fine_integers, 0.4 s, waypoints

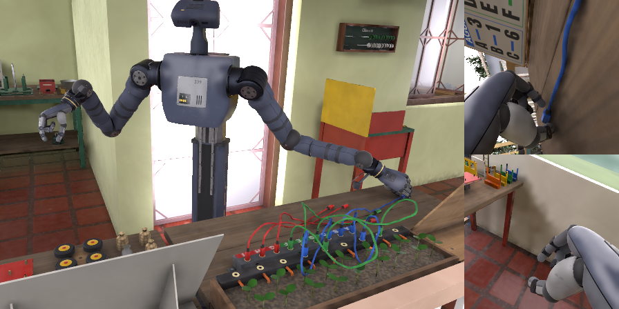R 420 -413 214, 36 16 -92, 74 -65 17, 15, tips 15 25 124, 15 68 126, 6 43 74, -10 40 66, -21 39 59. L -34 844 13, -53 51 -68, -64 -77 -8, 15, tips 13 -26 124, 15 -68 126, 7 -43 74, -10 -40 66, -22 -39 59. Base. Camera 1451 557 611, -91 -26 -32, -29 96 4
41972,-41281,21412,27772,13126,6281,1535,1527,2545,12430,1536,6834,12566,642,4326,7398,-1009,4047,6570,-2106,3942,5912,-3408,84357,1292,-24682,8425,10244,1506,1322,-2553,12392,1511,-6794,12557,674,-4324,7374,-954,-4036,6638,-2170,-3938,5943,0,0,0

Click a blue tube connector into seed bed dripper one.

41931,-41303,21417,27769,13124,6290,1493,1488,2537,12404,1529,6801,12564,638,4341,7412,-977,4077,6503,-2075,3946,5924,-3484,84285,419,-24692,8434,10241,1365,1581,-2750,12451,1546,-6479,12555,669,-4340,7383,-957,-4046,6671,-2131,-3939,5885,-1,4,0
